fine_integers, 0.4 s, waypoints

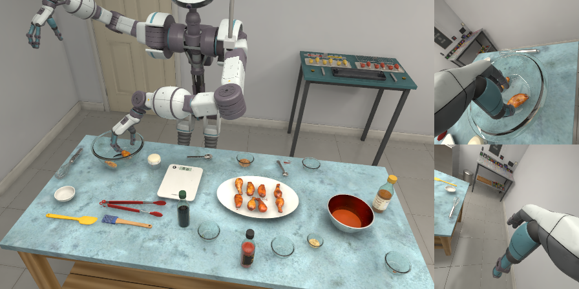R 192 -740 449, 1 0 -100, 94 -34 1, 119, tips 21 -14 152, 30 130 154, 6 130 155. L 476 -229 82, -1 0 -100, -78 63 1, 50, tips 21 -23 153, 30 -93 155, 6 -93 155. Base. Camera 1605 469 1060, -78 -16 -61, -22 97 3
19190,-73999,44856,25646,18069,132,11900,2134,-1368,15188,2993,12964,15359,577,13029,15450,47598,-22869,8187,13533,-28293,-59,4981,2148,-2293,15345,2999,-9303,15461,552,-9326,15455,0,0,0

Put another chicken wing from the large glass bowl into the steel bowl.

19195,-73990,44852,25647,18070,129,11900,2125,-1353,15192,2996,12954,15362,572,13023,15453,47802,-23086,2447,13525,-28288,-65,5017,2163,-2264,15347,2994,-9346,15448,556,-9335,15450,-9,-1,-5
